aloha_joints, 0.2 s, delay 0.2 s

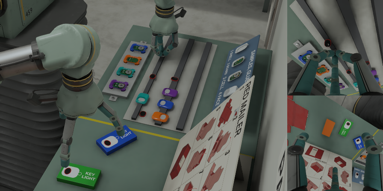R joints 114 63 -99 96 -123 126 78, 464 -410 221, 0 0 -100, 0 100 0, 142, tips 0 -82 147, 71 41 147, -71 41 147. L joints 82 45 -91 115 -131 104 41, 443 202 28, 0 0 -100, 100 6 0, 5, tips 0 10 147, 9 -5 147, -9 -5 147. Torso joints 293. Camera 821 -1009 946, -26 70 -66, 93 36 2
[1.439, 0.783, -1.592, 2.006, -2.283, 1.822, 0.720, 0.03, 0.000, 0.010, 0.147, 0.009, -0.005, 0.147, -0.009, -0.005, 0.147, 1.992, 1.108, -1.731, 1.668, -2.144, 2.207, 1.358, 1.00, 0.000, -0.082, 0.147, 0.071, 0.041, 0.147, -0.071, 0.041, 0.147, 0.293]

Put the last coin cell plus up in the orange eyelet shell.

[1.446, 0.782, -1.585, 2.019, -2.280, 1.838, 0.747, 0.00, 0.000, 0.006, 0.145, 0.003, -0.002, 0.144, -0.003, -0.002, 0.144, 1.992, 1.108, -1.731, 1.668, -2.144, 2.206, 1.358, 1.00, 0.000, -0.082, 0.147, 0.071, 0.041, 0.147, -0.071, 0.041, 0.147, 0.293]
